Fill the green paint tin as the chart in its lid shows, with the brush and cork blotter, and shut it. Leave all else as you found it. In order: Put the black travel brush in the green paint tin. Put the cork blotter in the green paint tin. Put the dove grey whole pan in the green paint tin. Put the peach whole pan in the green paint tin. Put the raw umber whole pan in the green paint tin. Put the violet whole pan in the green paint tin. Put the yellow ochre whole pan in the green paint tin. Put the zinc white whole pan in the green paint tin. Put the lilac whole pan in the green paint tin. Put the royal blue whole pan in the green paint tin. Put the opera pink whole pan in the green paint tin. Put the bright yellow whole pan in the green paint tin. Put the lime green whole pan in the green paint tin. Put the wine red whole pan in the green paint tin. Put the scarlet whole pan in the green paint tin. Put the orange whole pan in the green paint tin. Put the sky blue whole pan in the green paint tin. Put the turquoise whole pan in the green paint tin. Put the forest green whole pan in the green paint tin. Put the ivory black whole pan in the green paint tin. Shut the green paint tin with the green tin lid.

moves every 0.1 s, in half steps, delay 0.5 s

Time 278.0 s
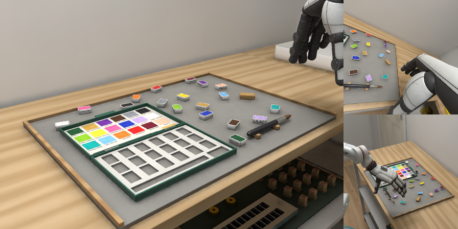C524 R577550419500600500481500598136t521485675i530648677m506649678r482650673l460647646e578470285

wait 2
Ri501500500m501500500r500485502l500497502
Ri503500500m502500500r501441491l502469509
Rm503500500r502416458l509424494
Ri503501500r503428424l511413455
Rr501466433l506444432
Rr501493463l502483451
Rr501500491l501500480
Ri500499500r501500497l501501493
R494502497500496500500t500506502i500494501m500494500
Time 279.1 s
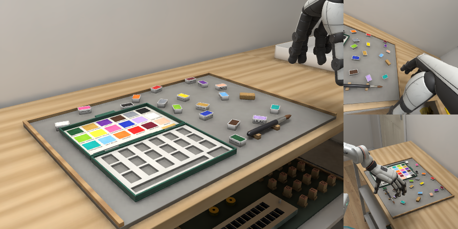C524 R577550419500600500481500598136t521485675i532648677m508649678r483591662l463611655e578470285

R483508491500492500500t500511502i500489501m500488500
R466520483502484500500t500511501i500492499m500488500
R446532475504474502500t500511500i500496498m500488500
R429544466504464502500t500509499i500495498m500488500
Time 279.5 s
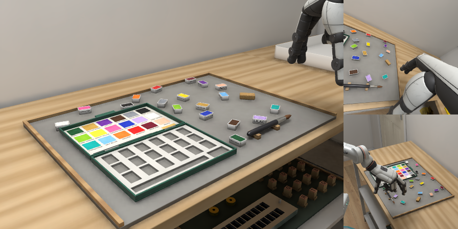C524 R577550419500600500481500598136t521484675i534648677m509649678r485557595l469554590e578470285

R419554463504460504500t500511500i500490500m500488500
R421558463502462504500t500512500i500488500m500488500
R429558466502464504500t500512500i500487500m500488500
R448548474502474504500t500511500i500488500m500488500
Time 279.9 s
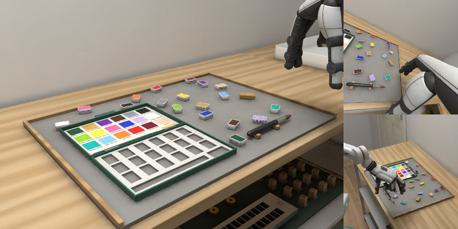C524 R574551418501600501477500597125t522492677i533637680m509641678r486557594l470555585e579471284

R471538484502486504500t500510500i500488500m500488500
R487522493500492504500t500510500i500488500m500488500
Rt500510500i500488500m500488500
R500500500t500509500i500488500m500488500
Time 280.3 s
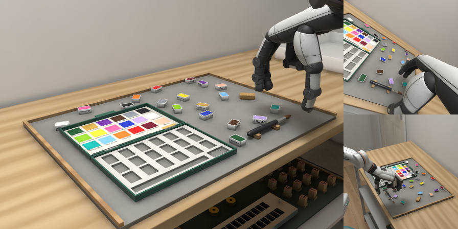C524 R559561411500600504452497588100t522505677i533628678m509626678r486557594l470555585e580471283

Rt500509500i500488500m500488500
Rt500510500i500488500m500488500
Rt500510500i500495500m500495500
Rt500511500i500495500m500496500
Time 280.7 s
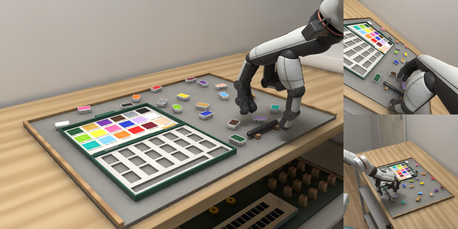C524 R549571406498600505438495578068t522520677i533610678m509609678r486557594l470555585e581470285

Rt500502499m500498499
Rt501509497i499492498m500492497r500501497l500501497
Rt500503500i500498500m500499500r500501500l500500499
Rt500507499i500497499m500498499r500500499l500500499
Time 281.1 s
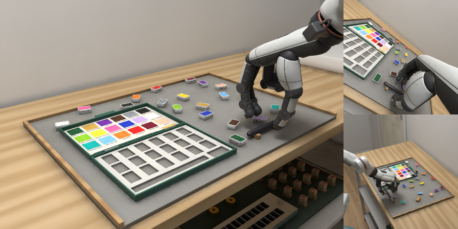C524 R548572407497600505438495578041t522532677i533595678m509594678r486557594l470555585e581470285

Rt500513498i500495499m500496499r500500497l501501497
Rt499500501i500502501m500502501r500500501l501500501
Rt500501500i500500501m500500501r500500501l501500500
Rt499492502i501505501m500505502r500500503l500500502
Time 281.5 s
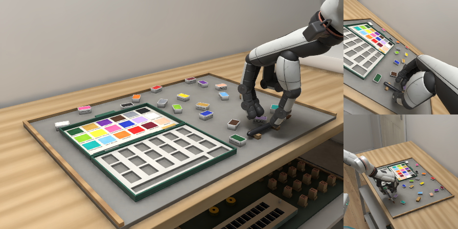C524 R548572407497600505438494578027t522540676i533589678m509588677r486557593l470555585e580470285

Rl500500501
Ri500502500
R500506500
R500522500
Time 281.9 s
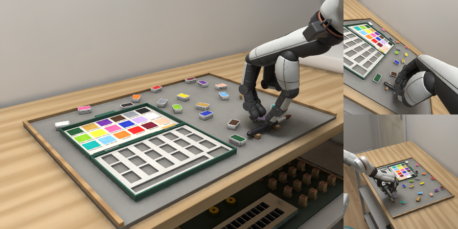C524 R548571407497600505438494578012t522551674i533585677m509585676r486557591l470556582e581470285

R502532500t500501500m500499500
R502528500500500502500t501505499i500498499m500498499r500500498l501500498
R502514500t500505500i500496500m500495500r500500501l501500500
Ri500496500r500500501
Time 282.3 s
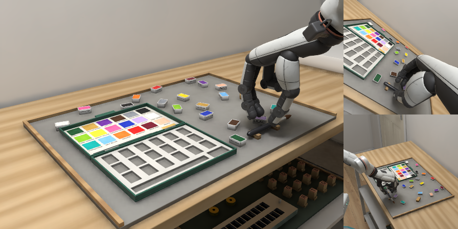C524 R548571407497600505438494578023t521544676i534589678m509589678r486557593l470555584e581470285

R500500500t500502501m500496501l500500501
Rt500504500i500496500m500495500
Rt500505500i500496500m500495500
Rt500506499i500495500m500494499
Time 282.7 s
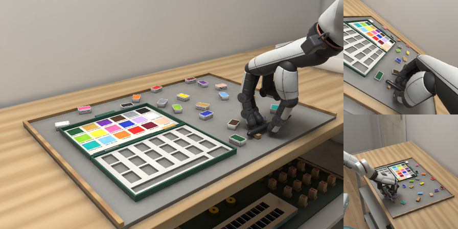C524 R548577407497600505438494578022t521545676i533589678m509589678r486557593l470555584e580470288

R500502500t500507500i500495500m500495500
Rt500502499i500495500m500499500
Rt500503499i500499500m500499499
Rt500507498i499499499m500497498r500500498l500501498
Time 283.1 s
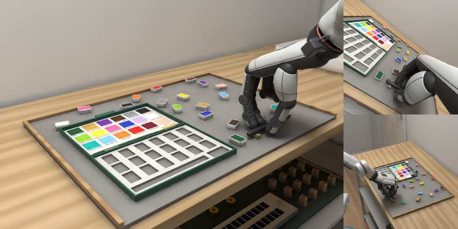C524 R548577407496600505438494578015t521548677i533585678m509584678r486557594l470555585e580470289

R500500498t500508498r500500496l501500496
R500496500i500498499r500500496l501501496
R500488500r500500496l501501496
R502476500i500497499r500500496l501501496
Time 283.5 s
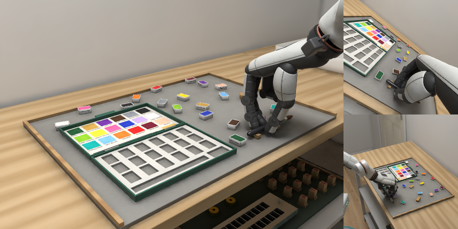C524 R548577407496600505438494578008t521550678i534580678m509579679r486557594l470555585e580470289

R492470495
R469466489498500498500r500501496l500501497
R442468477496500496500
R419474465496500496500
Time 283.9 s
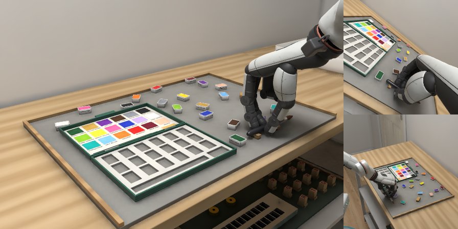C524 R548577407496600505438494578008t521550677i533580678m509579678r486557591l470556581e580470288

R408482454496500496500r499502499
R407488446494500497500
R406494438494500497500
R410498429494500499500
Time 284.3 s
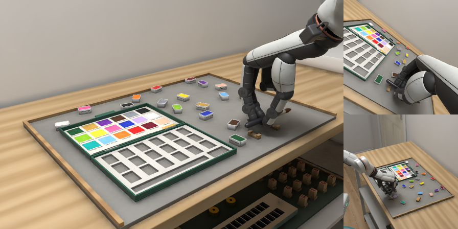C524 R547572406496600505438494578008t521550677i534580678m509579678r486557587l470557578e581470285

R411502421494500499500
R416504415492500499500
R424508414492500499500
R432512415492500499500
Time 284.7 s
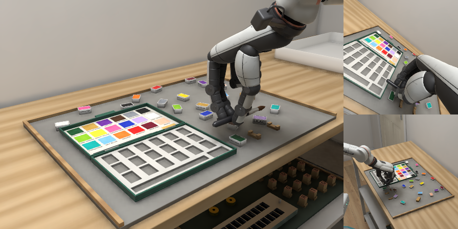C524 R527567396501600500438500578008t521550677i534580678m509579678r486559584l469558576e586471282

R450518428494500499500
R467520449
R485518471496500500500
hold
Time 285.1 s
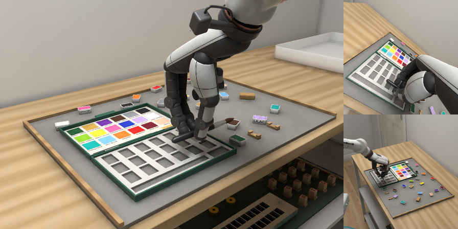C524 R510567382504600497438504578008t521550677i534580678m509579678r486559584l469558576e593472283

R502502498
hold
hold
R502500500498500500500
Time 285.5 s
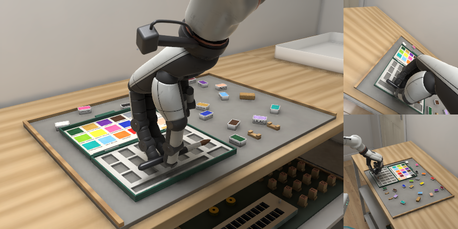C524 R496570366506600494438508578008t521550677i534580678m509579678r486559584l469558576e595471287

hold
R498510500500498498500
R496520500500496498500t501507498
R498518500
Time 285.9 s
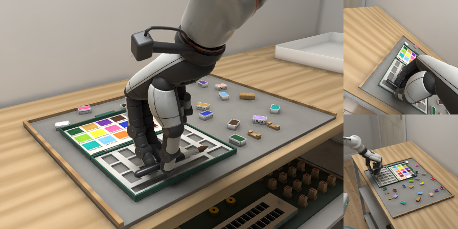C524 R495572363506600493438509578008t521550677i534580678m509579678r486559584l469558576e595471288

R500510500t501505499
R502506500t500502500i500499500m500499500
Rt500499500i500501500m500501500
Rt500499500i500502500
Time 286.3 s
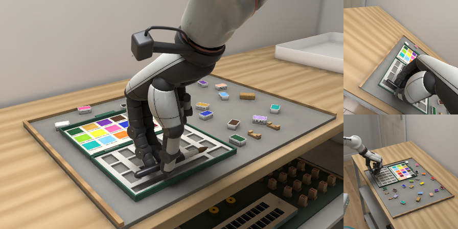C524 R495573363506600492438510578008t521550677i534580678m509579678r486559584l469558576e594471288

Rt500498500i500503500m500502500
Rt500497500i500503500m500502500
Rt500495500i500505500m500504500
Rt500494500i500505500m500504500
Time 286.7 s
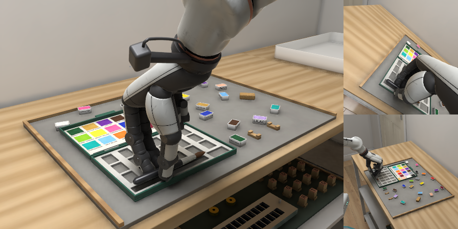C524 R494575363507599492437510577008t521550677i534580678m509579678r486559584l469558576e593471289

Rt500494501i500505501m500504500
Rt500499500i501505501
Rt500501500m500503501
R502498500500500498500i501505502
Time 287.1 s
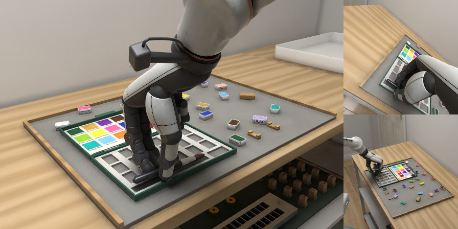C524 R494575363507599492437510577011t521549677i534582678m509582678r486559584l469558576e592471289

R502492500i501505502m500502501
R502480500
R502468500i500501500m500499500r500500501
R502474500t500501500i499497500m500500499r500498504l500499502
